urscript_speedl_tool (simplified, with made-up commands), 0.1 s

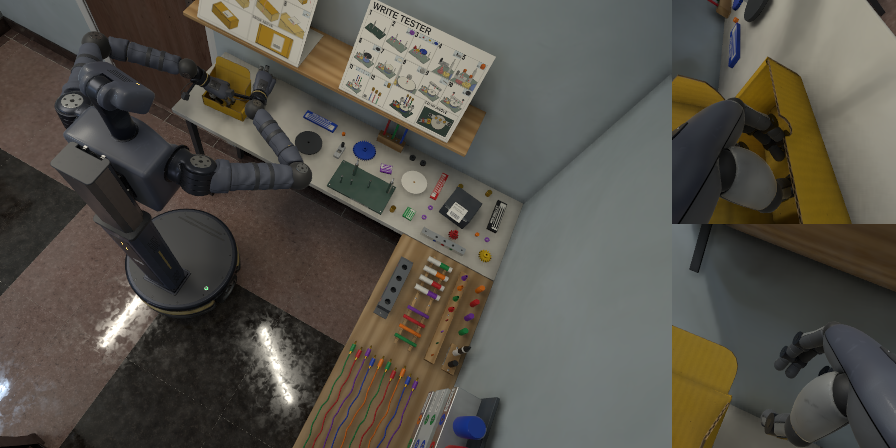R -143 1349 1236, -9 72 69, 32 -63 71, 41, tips 15 18 124, 23 75 125, 7 75 125, -10 40 66, -22 39 60. L -299 1505 1234, 12 96 24, -96 5 28, 18, tips 15 -31 124, 23 -62 125, 7 -66 126, -10 -40 66, -22 -39 60. Base. Camera 2324, 11 90 41, 99 -12 0

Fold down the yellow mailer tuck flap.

right: speedl(in_tool([0.017, -0.008, 0.007, 0.00, 0.00, 0.00]), a=5)
right: rq_move(146)
right: set_thumb([0.000, 0.000, 0.000])
right: set_index([0.000, 0.000, 0.000])
right: set_middle([0.000, 0.000, 0.000])
right: set_ring([0.000, 0.000, 0.000])
right: set_little([0.000, 0.000, 0.000])
left: speedl(in_tool([0.000, 0.000, 0.000, 0.00, 0.00, 0.00]), a=5)
left: rq_move(150)
left: set_thumb([0.000, 0.000, 0.000])
left: set_index([0.000, 0.000, 0.000])
left: set_middle([0.000, 0.000, 0.000])
left: set_ring([0.000, 0.000, 0.000])
left: set_little([0.000, 0.000, 0.000])
set_base([0.000, 0.000, 0.00])
